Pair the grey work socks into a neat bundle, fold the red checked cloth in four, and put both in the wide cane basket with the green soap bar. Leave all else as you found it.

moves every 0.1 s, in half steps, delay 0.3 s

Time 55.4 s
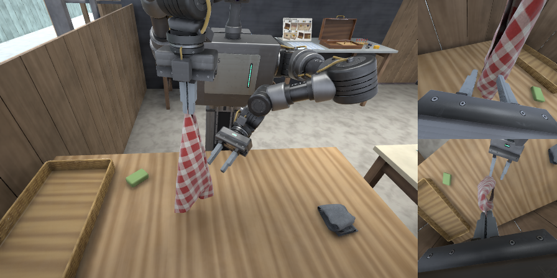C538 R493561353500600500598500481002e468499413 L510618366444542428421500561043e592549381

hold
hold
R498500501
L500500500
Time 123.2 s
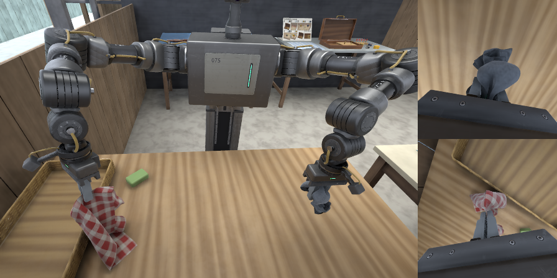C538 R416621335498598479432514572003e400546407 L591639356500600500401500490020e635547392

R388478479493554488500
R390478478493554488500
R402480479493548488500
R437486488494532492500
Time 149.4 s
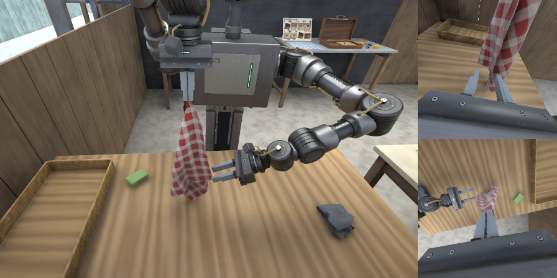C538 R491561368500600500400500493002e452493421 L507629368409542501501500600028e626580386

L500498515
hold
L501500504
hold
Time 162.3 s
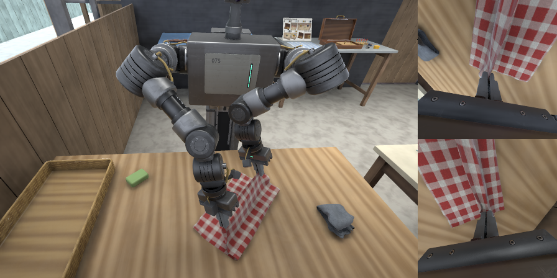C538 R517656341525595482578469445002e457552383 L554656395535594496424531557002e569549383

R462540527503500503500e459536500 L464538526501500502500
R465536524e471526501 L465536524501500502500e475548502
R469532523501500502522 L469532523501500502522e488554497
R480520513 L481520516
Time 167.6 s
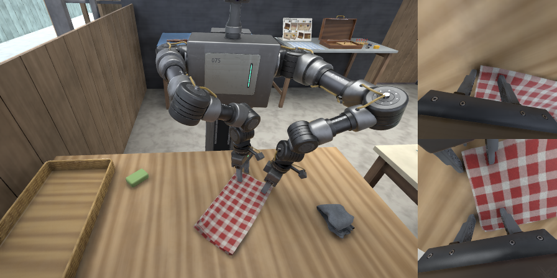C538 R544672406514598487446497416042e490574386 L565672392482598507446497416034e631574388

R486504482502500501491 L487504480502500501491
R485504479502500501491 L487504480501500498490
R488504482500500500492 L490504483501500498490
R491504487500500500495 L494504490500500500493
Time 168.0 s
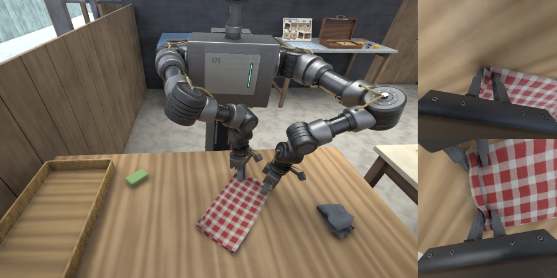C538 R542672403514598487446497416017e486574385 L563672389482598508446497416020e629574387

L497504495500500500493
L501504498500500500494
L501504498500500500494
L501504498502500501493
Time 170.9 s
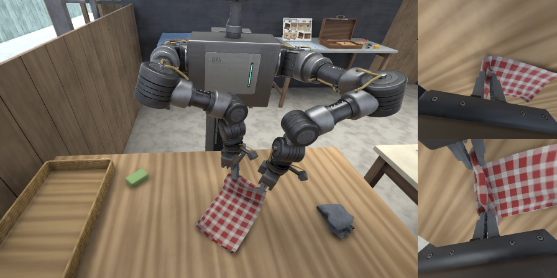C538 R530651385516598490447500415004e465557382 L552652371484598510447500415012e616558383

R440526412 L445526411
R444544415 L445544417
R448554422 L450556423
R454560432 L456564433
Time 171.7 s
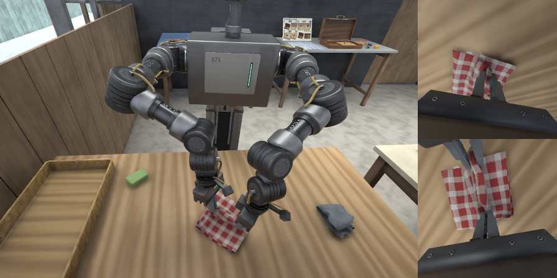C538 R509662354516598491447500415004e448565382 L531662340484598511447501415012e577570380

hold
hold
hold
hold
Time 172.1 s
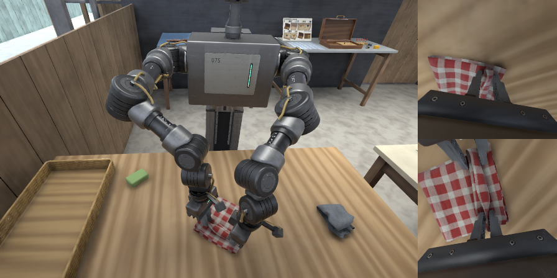C538 R506668349516598490447500415025e448569382 L528668335484598510447500415025e567577382

R499498498 L499500498499498502500
R489496485493500504500 L488498484492498506500
R479492468485502511500 L479492468485498511500
R475472460482502512500 L473472460482498512500
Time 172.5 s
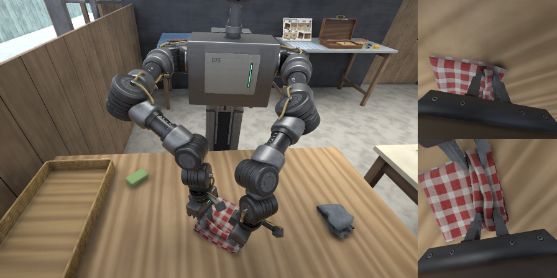C538 R506668349516598490447500415026e448569382 L528668335483598510448499415025e568577382

R477450463485502511500 L477452463485498509500
R482440475 L482440473
R490446489 L493444488497500503500
R501458498 L514448502499500502500e537452493
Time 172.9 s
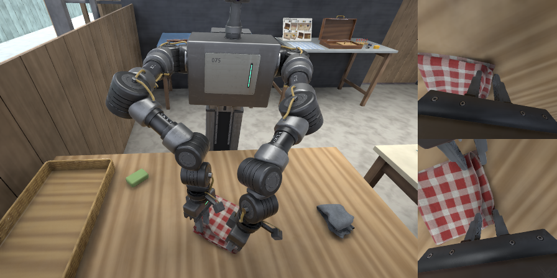C538 R502663342509597480447488416026e448564382 L524663329477597500449488415025e570574381

R511470507501500502509 L539450510500500500504
R538486529507502504500 L567446520500504500500
R564500554511502507517 L586446527499508498513
R581510569513502507500 L600460530497518495500
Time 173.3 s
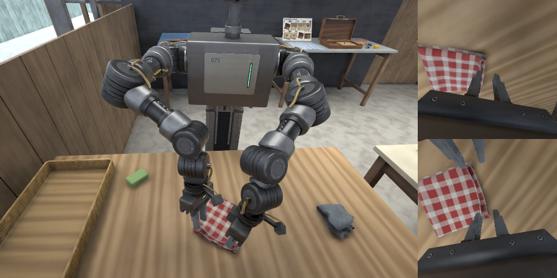C538 R501654341508597479447486417027e448558383 L526653328477597498449486415025e576565380

R584512574512502509509 L607480534496524493511
R584512574514502508500 L611498535496530493500
R583512571514502508505 L609504535496532493510
R576510563513502507500e591504509 L609508535496534491500e581472521
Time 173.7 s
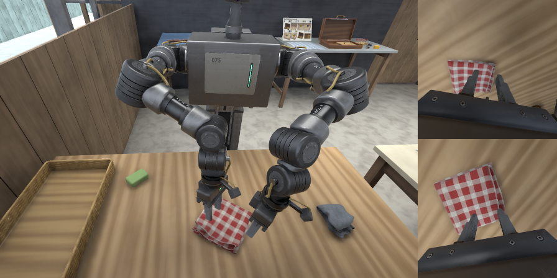C538 R517656355502599487446490416053e462559382 L547645334480598498438486423049e597556380

R563508554511502507500e577504512 L609508535496532491510
R537504532 L609506535496532491500
R513502514 L609506535496532491511
L609508535497534489500e579502529
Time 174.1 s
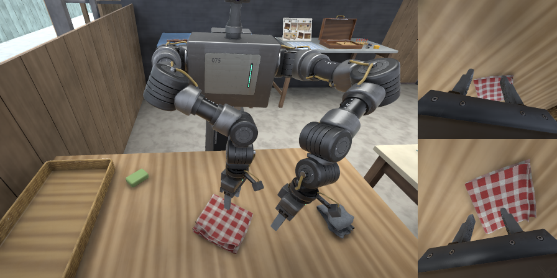C538 R530657366498600495445494417058e479560383 L566646340484599499423487437070e615551384

R498500499500500500500 L609508533497532489510e581512531
L609510535498532491500e576510534
L611508535498532491511e575510538
L609508535500534492500e572508541
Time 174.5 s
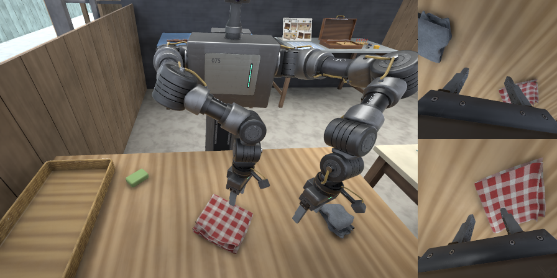C538 R531658368497600496445495417058e481561384 L590648348492600499409492458091e631550390

L607506532501532490508e567510542
L602506531500530492500
R500500500 L588506527500526492500
L555504519500518494500e533508525
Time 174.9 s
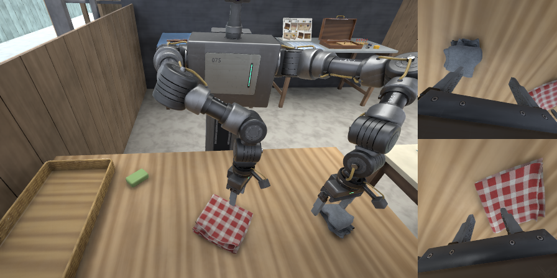C538 R532658368497600496445495417058e481561384 L610649354496600500403496477110e645552398

L521502507e514508510
Le502504501
hold
hold
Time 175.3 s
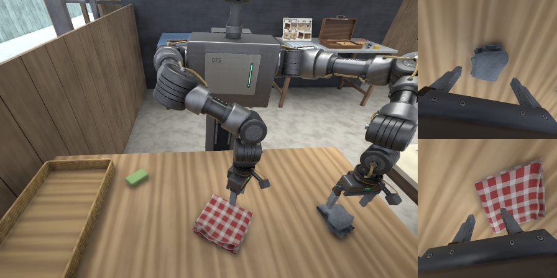C538 R532658368497600496445495417058e481561384 L622650358500600499400500490110e652553403

hold
R488518499500492500503 L504520501500504500500
R474536497500484500504 L504542499500510500500
R470546496500484500500 L505564497502510501500
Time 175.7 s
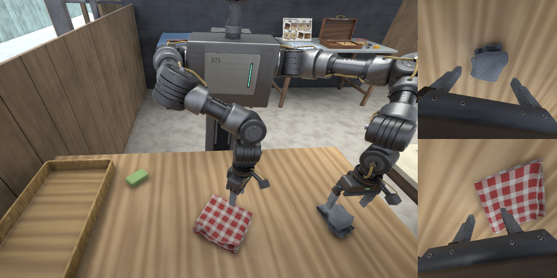C538 R532658368497600496445495417058e481561384 L622650358500600500400500490110e652553403

R481542495500490500500 L503570497500506500500e500554492
R490538497 L502570499e502558494
R498534501500498500500 L501562502e499550496
R501532502 L500550500e496532493
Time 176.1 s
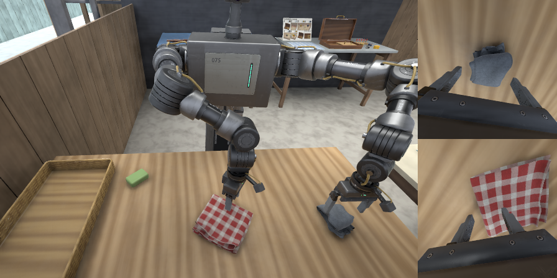C538 R527665367497600495453495412062e478565383 L622661357500600500400500495110e651560401

R500528500 L498538499e494520492
R498516499 L498520499e497508495
R498508499500500500480 L499508502500500500460e502506499
R498506499 L500500500500500500460
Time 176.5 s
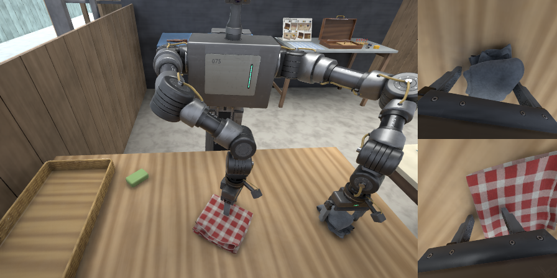C538 R527672367497600496453495412062e479570383 L622672357500600500400500496110e650568400

R495506495500500500460 L500500500500500500460
R491504485500500500462 L501500498500500500460
R488504482500500500490 L500500500500500500490
R489506480500500500490 L500500500500500500490
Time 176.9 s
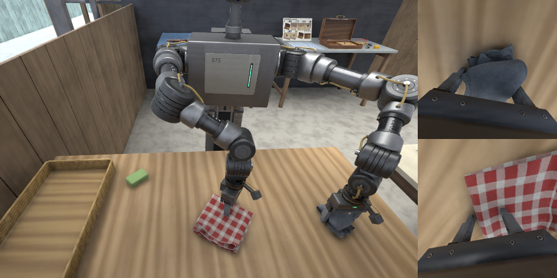C538 R527672366498600495453495412037e478570383 L622673357500600500400500496070e650569400

R487506478500500500490 L500500500500500500490
R487506478500500500490 L499500498500500500490
R489506480502500501490 L499500498500500500490
R494506490502500501493 L498500499500500500490
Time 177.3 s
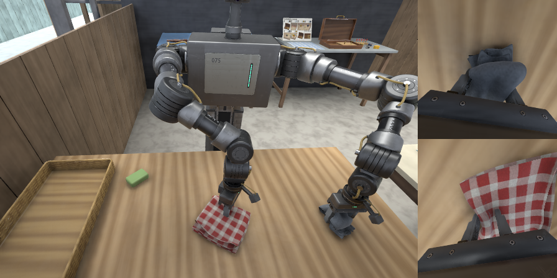C538 R525672362497600495453494412022e477570382 L623673357500600500400500496045e651569400

R495506495500500500490 L500500500500500500490
R499506502500500500494 L500500500500500500490
R499506502500500500495 L500500500500500500490
R499506502502500501495 L500502500500500500490
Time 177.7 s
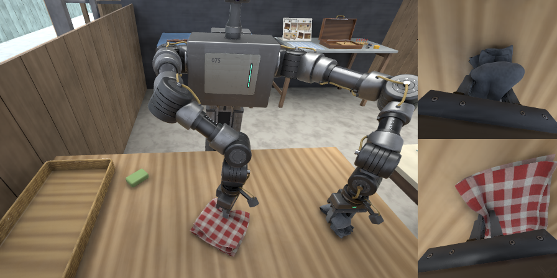C538 R524672360497600495454494412011e477570382 L622672357500600500400500496037e650569400

L501502498502500501490
L500502500502500501490
L500500500500500500490
L500500500500500500490
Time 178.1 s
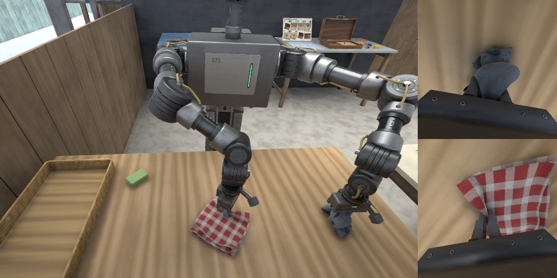C538 R524672360497600495454494412007e477570382 L623672357500600500400500496031e650569400

L499502498500500500490
L498502499500500500490
L498502499500500500490
L500500500500500500490
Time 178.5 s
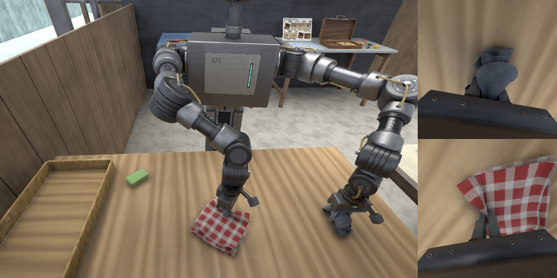C538 R524672360497600495454494412007e477570382 L622673357500600500400500496020e650569400

L501502498500500500490
L500500500500500500490
L500502500500500500490
L500502500500500500490
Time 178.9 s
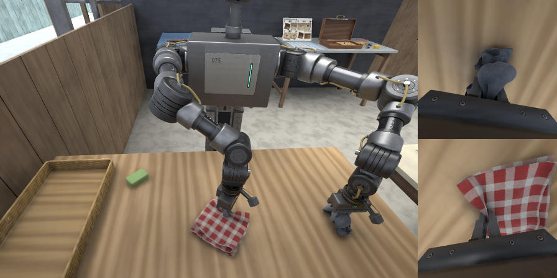C538 R524672360497600495454494412007e477570382 L623672357500600500400500495019e651569400

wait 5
R498502499 L499496498
R494480492 L499476498
R491454485 L499452498
R489430480 L500432500
R488424482 L499426502
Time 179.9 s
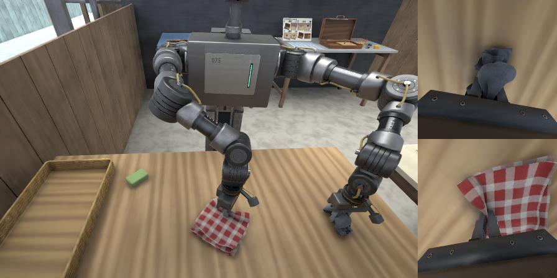C538 R523669359497600495454494412005e477569382 L622670357500600500400500495019e651568400

R490424483 L499428502
R492434483500500500490 L500438500
R494460490 L500462500
R497482495 L500484500
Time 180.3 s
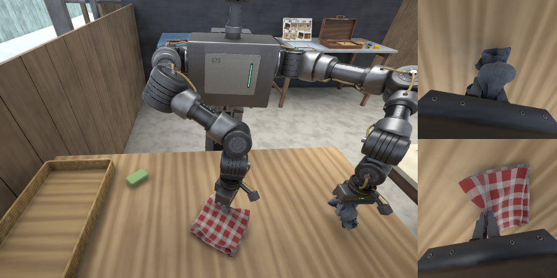C538 R521655356497600495454495412005e474559383 L622656357500600499400500495019e653560403

hold
hold
hold
hold
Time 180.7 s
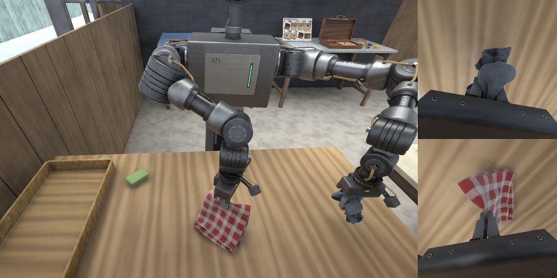C538 R521651355497600496454495412005e473555383 L622653357500600500400500495019e653558403

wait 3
R497474495 L475488500e486488490
R490446489500504500500 L447476498e472480480
R465426483498514499500 L420464496500502500500e458474470
R437428481497528497500 L410460497
R410444479495544497500 L404458496
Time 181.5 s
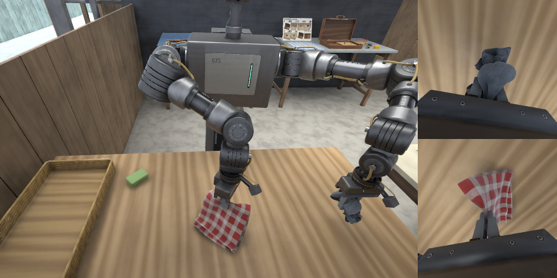C538 R520645353497600495452494412005e472552383 L616650357500600500400500495019e651556402

R394464479495554497500 L406460496
R387478481494558498500 L418464497
R385480480494560498500e408488513 L435470497
R389480483495558497500e416474521 L461482498
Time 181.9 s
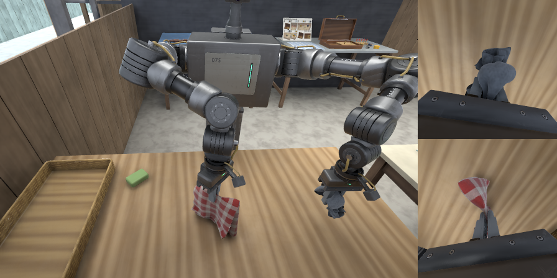C538 R502635349497600493428493431004e457545384 L598642356500600500400500496019e641551395

R389480483493558496500e417474526
R389480483493558496500e417486526 L499500502
R389480481493560496500e419496526
R387480481493560494500
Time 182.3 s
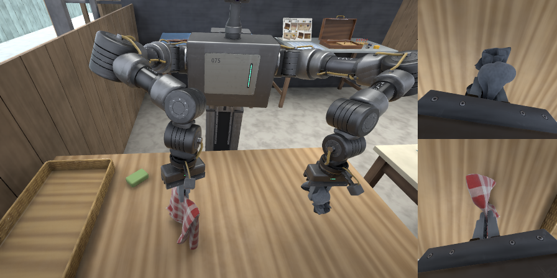C538 R482631346496599490409493460004e439541388 L591639356500600500400500496019e635549392

R387482481493558494500
R385480480491558494500
R387480481491558494500
R387480483491558494500
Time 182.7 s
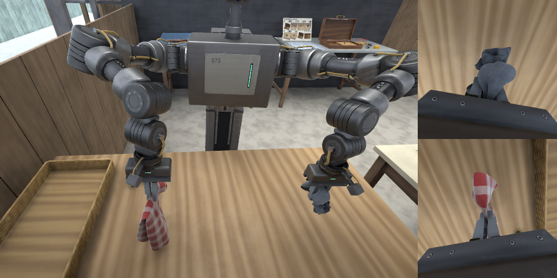C538 R457627341496599487400496505004e423541394 L591639356500600500400500496019e635549392

R389482483493558494500
R389482481491558494500
R389480481492558492500e459500529
R387480481490558491500
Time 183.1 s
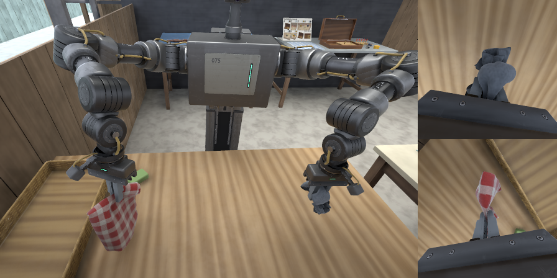C538 R437624338495599484408501539004e410543400 L591639356500600500400500496019e635549392

R387478481490558491500
R387480481490558491500
R387480481492558490500
R387482483490558489500
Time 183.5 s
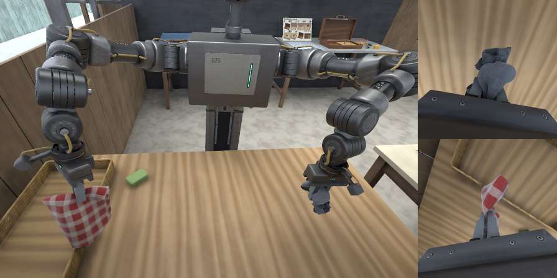C538 R415620334494598480431510571004e402543406 L591639356500600500400500496019e635549392

R389480483490558489500
R392482484490556489500
R403482483492550490500
R439488488495532495500
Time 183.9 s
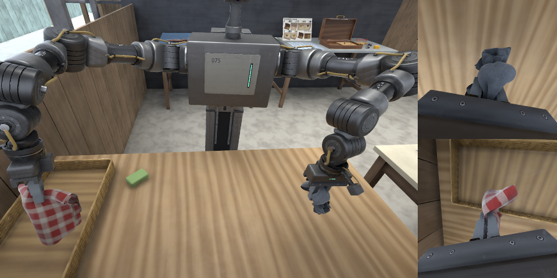C538 R393616331493597477465519592004e400546407 L591639356500600500400500496019e635549392

hold
hold
hold
hold
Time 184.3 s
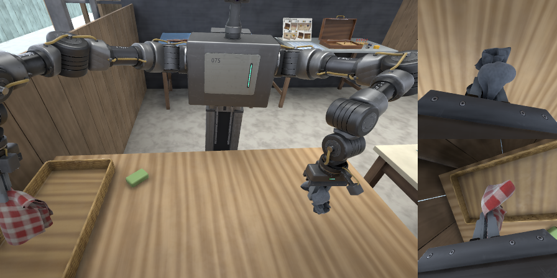C538 R379614328492597476489523597004e403547404 L591639356500600500400500496019e635549392

hold
hold
R500500500
hold
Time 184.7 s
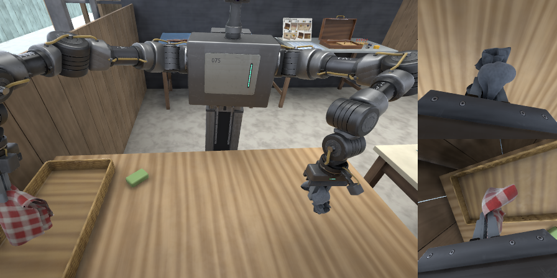C538 R380614328492597476488523596004e403547404 L591639356500600500400500496019e635549392

hold
hold
hold
hold
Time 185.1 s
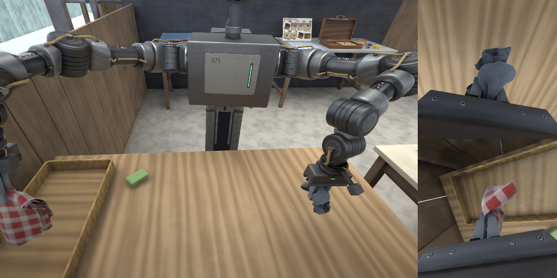C538 R379614328492597476488523596004e403547404 L591639356500600500400500496019e635549392

hold
hold
hold
hold
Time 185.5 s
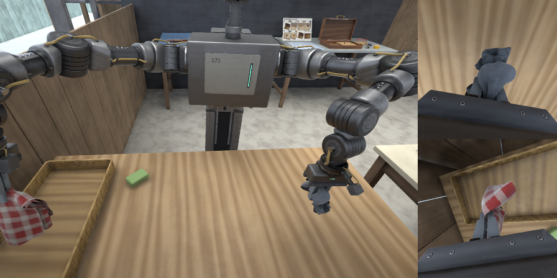C538 R380614328492597476488523596004e403547404 L591639356500600500400500496019e635549392

hold
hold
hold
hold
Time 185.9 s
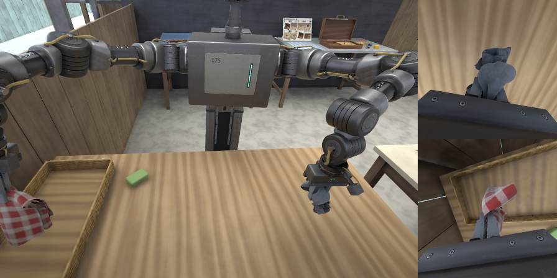C538 R380614328492597476488523596004e403547404 L591639356500600500400500496019e635549392

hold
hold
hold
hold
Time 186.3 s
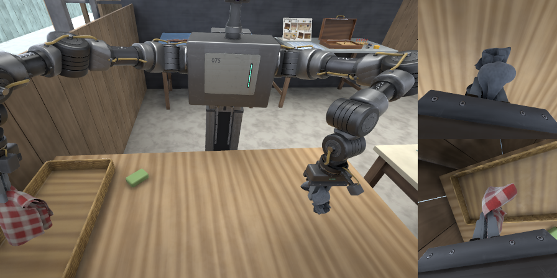C538 R380614328492597476488523596004e403547404 L591639356500600500400500496019e635549392

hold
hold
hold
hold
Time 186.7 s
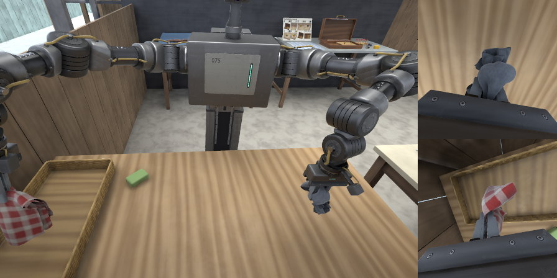C538 R380614328492597476488523596004e403547404 L591639356500600500400500496019e635549392

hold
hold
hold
R497510528501500498500
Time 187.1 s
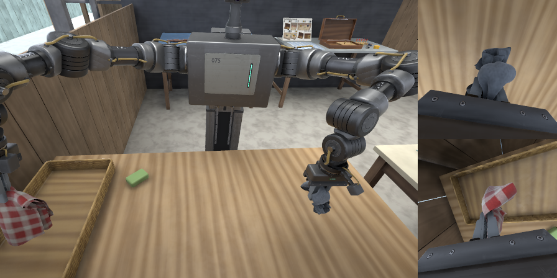C538 R380614328492597476488523596004e403547404 L591639356500600500400500496019e635549392

R493520558503500495500
R488528586506500493500e417506582
R487530596506500491500e425502582
R489534598506500491500e430504585
R491536597508500492500e442508580
